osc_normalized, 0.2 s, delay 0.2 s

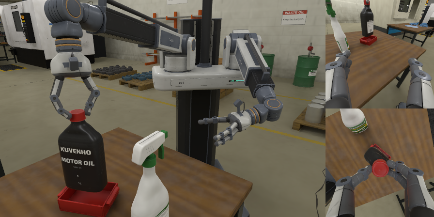R 666 -521 290, 18 3 -98, 42 -90 5, 30, tips 0 -24 145, 12 23 146, -12 23 146. L 523 -124 144, 11 -97 -23, -99 -11 1, 126, tips 0 76 145, 12 -74 147, -12 -74 147. Camera 1208 -343 489, -93 7 -35, 8 100 -2

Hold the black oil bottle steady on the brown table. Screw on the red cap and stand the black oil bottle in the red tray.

[0.002, 0.006, -0.098, 0.002, 0.018, 0.024, 0.77, 0.000, 0.000, 0.000, 0.000, 0.000, 0.000, 0.000, 0.000, 0.000, 0.000, 0.000, 0.000, 0.000, 0.000, 0.000, -1.00, 0.000, 0.000, 0.000, 0.000, 0.000, 0.000, 0.000, 0.000, 0.000]
